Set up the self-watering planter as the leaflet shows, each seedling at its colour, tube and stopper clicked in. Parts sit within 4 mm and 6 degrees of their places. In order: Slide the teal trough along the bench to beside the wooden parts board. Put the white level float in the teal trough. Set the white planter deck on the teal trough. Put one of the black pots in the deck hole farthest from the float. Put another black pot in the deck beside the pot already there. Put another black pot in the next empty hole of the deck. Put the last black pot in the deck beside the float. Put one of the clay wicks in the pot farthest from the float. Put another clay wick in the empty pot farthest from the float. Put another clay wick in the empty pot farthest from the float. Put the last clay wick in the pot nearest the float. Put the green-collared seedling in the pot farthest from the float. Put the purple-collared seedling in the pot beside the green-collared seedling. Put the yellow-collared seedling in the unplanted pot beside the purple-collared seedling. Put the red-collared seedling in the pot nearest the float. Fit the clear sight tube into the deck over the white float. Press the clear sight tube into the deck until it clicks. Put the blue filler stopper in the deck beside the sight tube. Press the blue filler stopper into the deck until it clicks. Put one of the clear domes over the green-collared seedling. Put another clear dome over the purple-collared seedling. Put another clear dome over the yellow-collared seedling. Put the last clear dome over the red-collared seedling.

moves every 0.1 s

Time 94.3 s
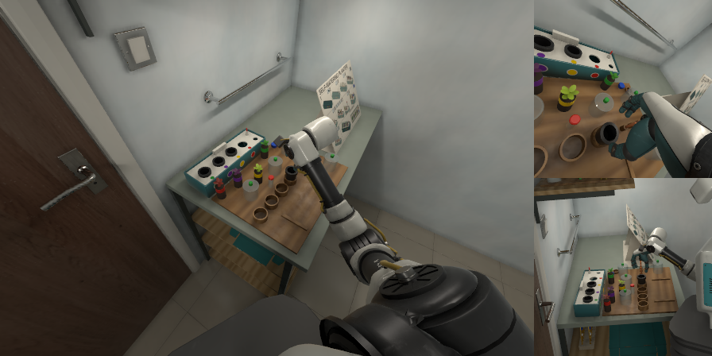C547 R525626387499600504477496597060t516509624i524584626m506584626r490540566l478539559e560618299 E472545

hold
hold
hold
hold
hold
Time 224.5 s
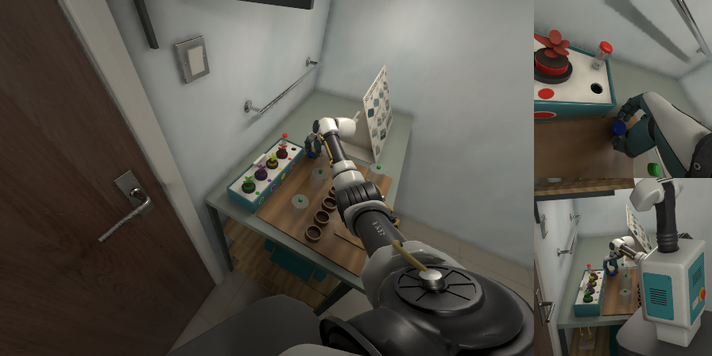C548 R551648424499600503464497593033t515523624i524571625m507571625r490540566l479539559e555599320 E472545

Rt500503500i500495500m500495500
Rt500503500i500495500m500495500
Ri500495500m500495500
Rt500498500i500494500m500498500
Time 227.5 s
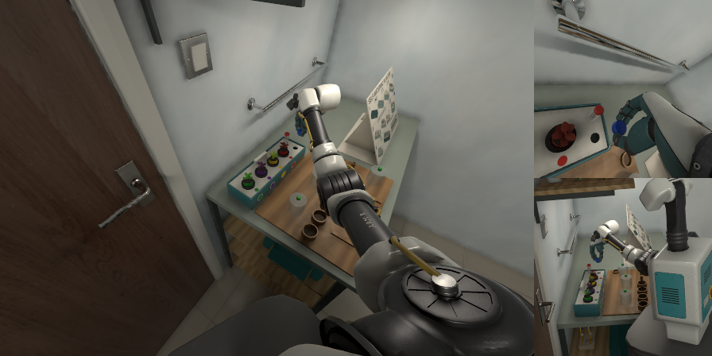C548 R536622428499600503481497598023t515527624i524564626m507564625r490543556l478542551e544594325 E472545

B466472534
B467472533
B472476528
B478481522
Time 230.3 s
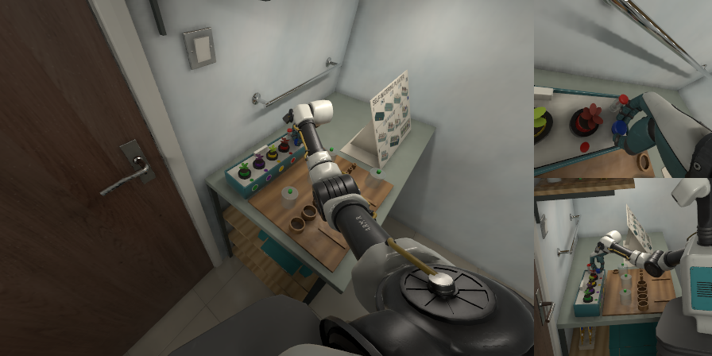C548 R534635428499600503481497598023t515527624i524564626m506565626r490543556l478542551e541596324 E472545

R499502498
hold
hold
Ri499491497
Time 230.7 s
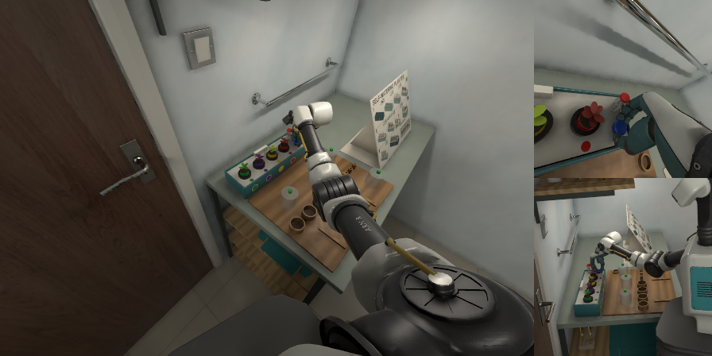C548 R533636428499600503481497598023t515527624i524564626m506565626r490543556l478542551e541597324 E472545

hold
hold
Rt501508498i499496499m500496499
R500499498t500501500i500501500m500500501
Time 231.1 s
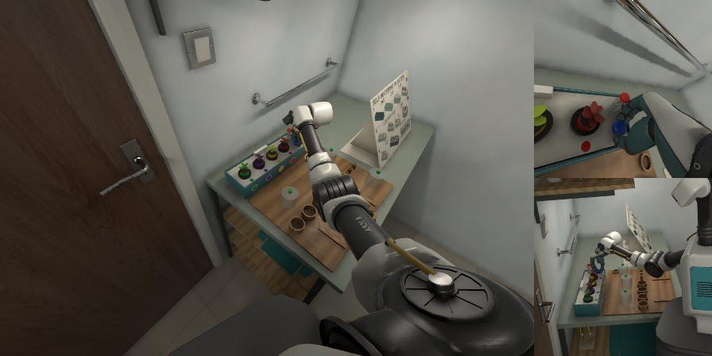C548 R533636428498600503482497598023t515527624i524564625m506565626r490543556l478542551e541597324 E472545

Rt500498500i500502500m500502500
R500498499499500499500t500496500i500504500m500504499
R499491499498500499500t500494500i500508500m500507499r500499502l500499501
R499484498497500498500i500508499m500508499r500497503l501497503
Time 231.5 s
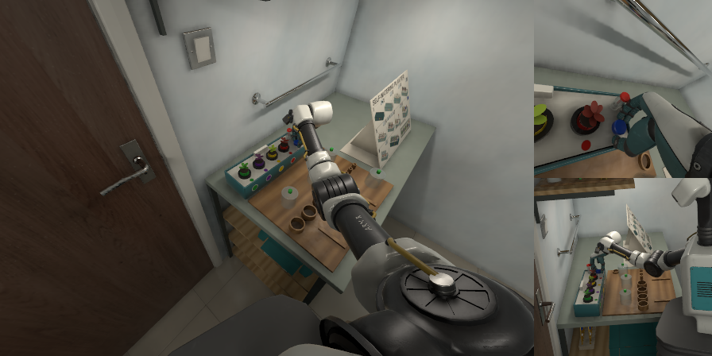C548 R534635428499600501482499598033t515522624i523570626m506570625r490542557l478541551e541596324 E472545

R500482495497500498500t500498500i500507499m500508500r500498506l500499504
R501487489496500498500m500501500r500499504l500499503
R502494484496500499500l501499506
R503496483496500499500i500499500r500500502
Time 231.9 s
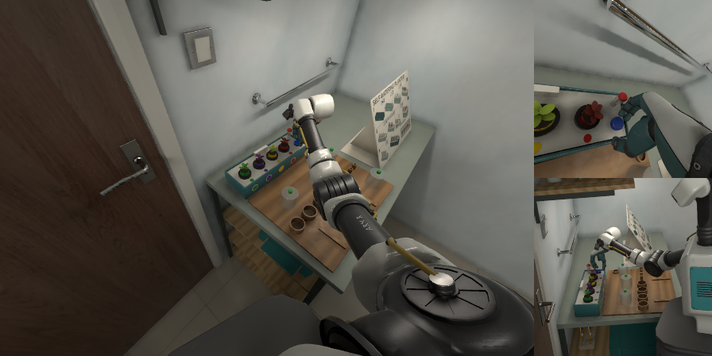C548 R534631424501600496482504598039t515521624i523575625m506573625r490540561l479539557e542596324 E472545

R502498488i500498501r500500502
Ri500497501r500500502
Rr500500502
Rr500500502
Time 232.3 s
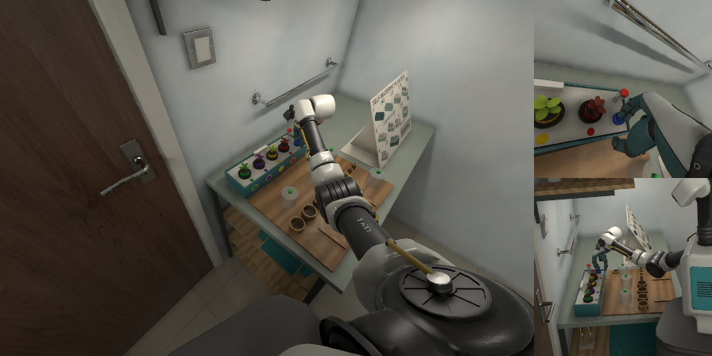C548 R535631422502600495482506598037t515521624i523572626m506573625r490540564l479539559e543598323 E472545

Rr500500502
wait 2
R500502499
R500507499
R500510498
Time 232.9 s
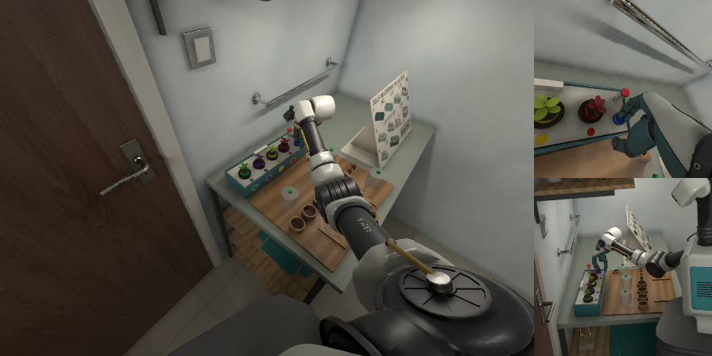C548 R535632423502600495482506598037t515521624i523572626m506573625r490540566l479539559e543598323 E472545

R499511498
R500515497i501502500
R500518497m501500501
hold
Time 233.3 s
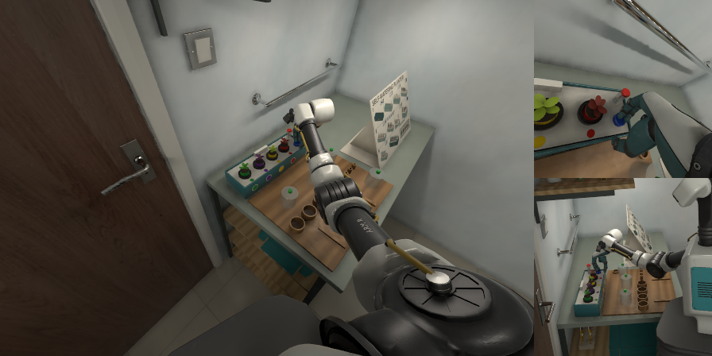C547 R535634424501600498482503598035t515521624i523569624m506571624r490540566l479539559e543598324 E472545

R500517496i501505501
Rm500502502
Ri500507502m500503502
hold
Ri501509502m500504502
Ri501509502
R500512495496500499500i501510503m501505503
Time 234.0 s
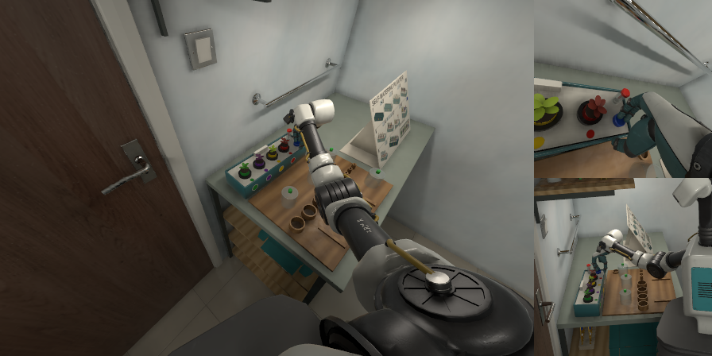C547 R535634425501600498482502598034t515521624i523569624m506570624r490540566l479539559e543598324 E472545

R500505495497500499500i501511503
R500499496498500499500m501505503
R499494500499500500500i501510502
R497492506501500500500i500508501
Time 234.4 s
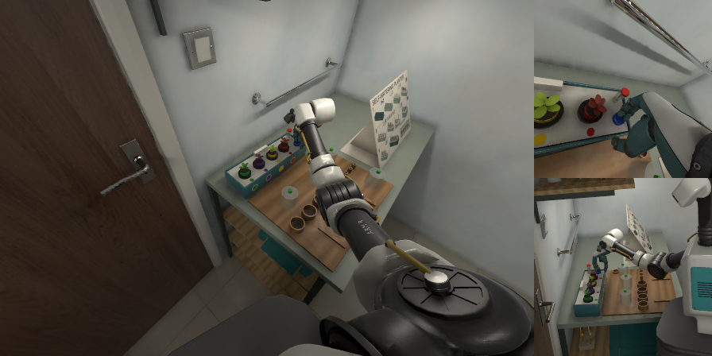C547 R535633423501600498481502598040t515521624i524577627m507574627r490540566l479539559e544599323 E472545

R496492513i500501500m500502500
R496497513502500500500i499494498m499498498
R497503508503500501500i500493498m499497498
R499509502503500501500i500495499
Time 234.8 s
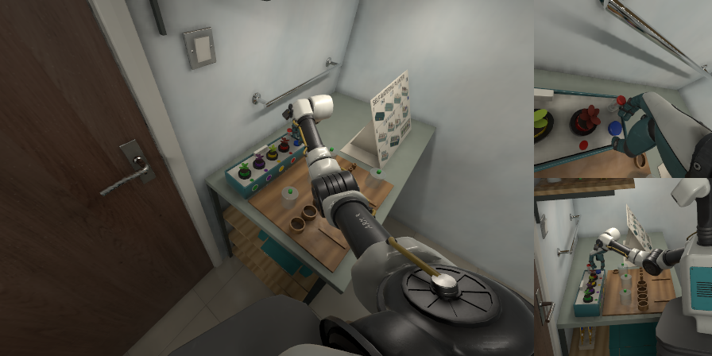C548 R534632428500600500481500598038t515521624i524574626m506574626r490540566l479539559e540595325 E472545

R500511499503500501500i500497499
R500508499i500498500m500499500
R500504498
hold
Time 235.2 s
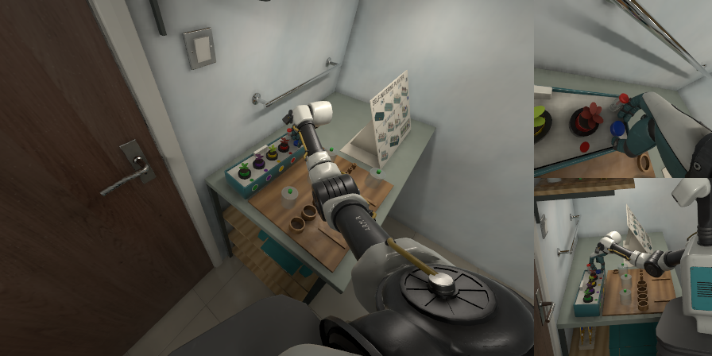C548 R534635429499600503481497598036t515521624i524572625m506571625r490540566l479539559e541596324 E472545

hold
R500501498
Rm500502501
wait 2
Rt500505500i500495500m500496501
R500500498
Ri500495500m500495500
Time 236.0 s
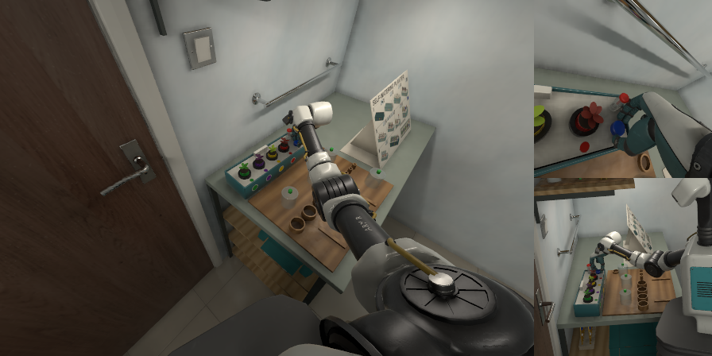C548 R534636429499600503481497598029t515524624i523568625m507567625r490540566l479539559e541596324 E472545

Rt500499500i500495500m500495500
Rt500499500i500495500m500495500
Ri500497500m500495500
R499497498t500505499i500498499m500499499
R499496498t501512498i500496499m499497498r500500498l500501498
R499495498t501517496i499494498m499495497r500500497l500500497
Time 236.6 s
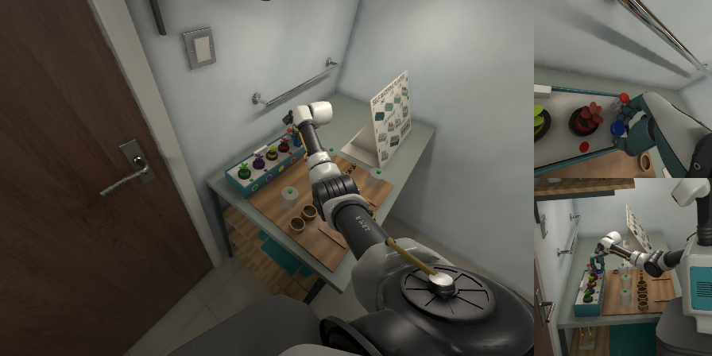C548 R534636428499600503481497598025t515525624i524565625m506564625r490540565l479539559e541596324 E472545

R499494498t501512497i499494498
Rt501512497i499492498m500494498r500500497l501500497
Rt502514497i499491498m500493498r500500497
Rt502516496i499491497l501501498
